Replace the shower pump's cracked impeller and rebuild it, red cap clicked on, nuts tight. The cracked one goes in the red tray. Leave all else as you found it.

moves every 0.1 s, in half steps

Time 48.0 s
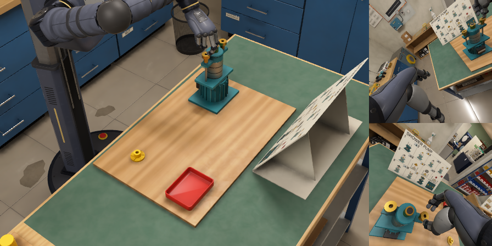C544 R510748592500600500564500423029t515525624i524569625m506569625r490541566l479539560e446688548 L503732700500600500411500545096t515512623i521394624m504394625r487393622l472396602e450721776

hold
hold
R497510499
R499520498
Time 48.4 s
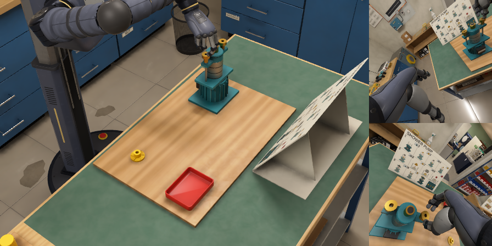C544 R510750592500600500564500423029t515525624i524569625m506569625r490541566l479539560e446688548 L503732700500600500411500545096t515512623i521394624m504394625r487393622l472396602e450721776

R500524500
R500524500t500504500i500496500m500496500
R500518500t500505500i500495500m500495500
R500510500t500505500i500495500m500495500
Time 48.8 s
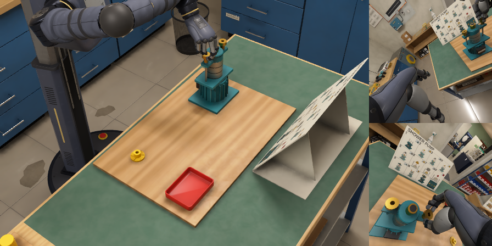C544 R510754592500600500564500423023t515528624i524565625m506565626r490541566l479539560e447691547 L503732700500600500411500545096t515512623i521394624m504394625r487393622l472396602e450721776

Rt500503499i500499499m500499499l500500499
Rt501509497i499497499m500497498r500500498l500500498
Rt501515495i499494498m500494497r500500497l500500497
Rt501516495m500493497l501500497
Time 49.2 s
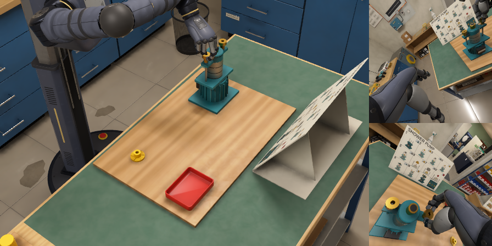C544 R510754592500600500564500423020t516530623i524564625m506565625r491541563l479539558e447691547 L503732700500600500411500545096t515512623i521394624m504394625r487393622l472396602e450721776

R499500498500492500500t500511497i499495498m500494498r500500497
R499500498500458500500t500509498i499496499r499500497l501501497e475500468
R499500498500422500500
R499500498500410500500t500511497r500500497l500500498
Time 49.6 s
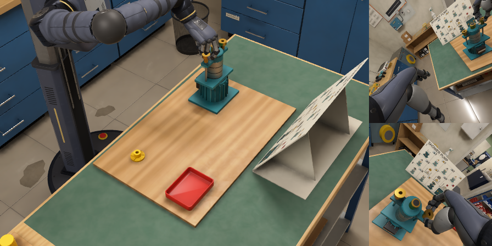C544 R510754592500600499588500453020t515529624i523564625m506565625r490540560l479540554e442692541 L503732701500600500411500545096t515512623i521394624m504394625r487393622l472396602e451721776

R499498498502418499500t501513497i499495499l500500498e455524442
R501494497502450499500t501515496i499494498m500493498r500501497l500500498
R500492500i499493498l500501498
R501494502m499492497
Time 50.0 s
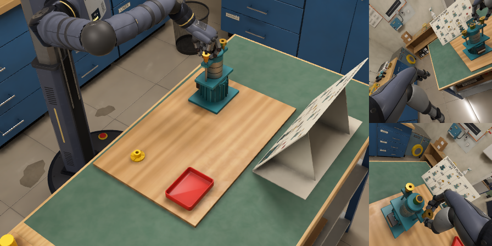C544 R510753592500600500598500482019t516530624i523564625m507565625r490541557l479540552e436695533 L503732700500600500411500545096t515512623i521394624m504394625r487393622l472396602e450721776

R501496502500500500500t500512496i500495498m499493497r500501499l500501499
Rt500509498i500496499m500494498l500501499
Rr500501499
Rr499501499
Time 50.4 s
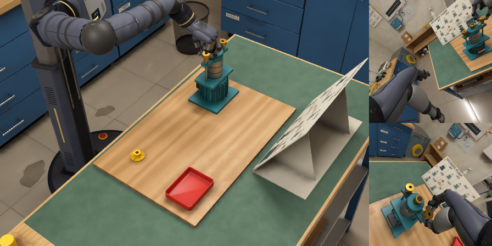C544 R510753592500600500598500482020t515530624i524563625m506565625r490542556l478541551e436695533 L503732700500600500411500545096t515512623i521394624m504394625r487393622l472396602e450721776

R500494500l500501500
R500468500500506500500
R497442499500510500500
R487432497500514500500e488462511
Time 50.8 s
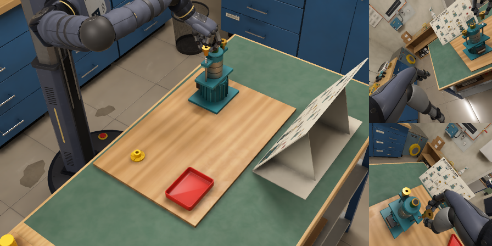C544 R510745592500600500597500477019t515530624i524563625m506565625r489543556l478542551e435692534 L503732700500600500411500545096t515512623i521394624m504394625r487393622l472396602e450721776

R477438494500516500500t500512496
R454458490500516500500t500513496i499496499m499493497
R433484483500516500500t500515495i499495498m499492496
R421508478500518500500
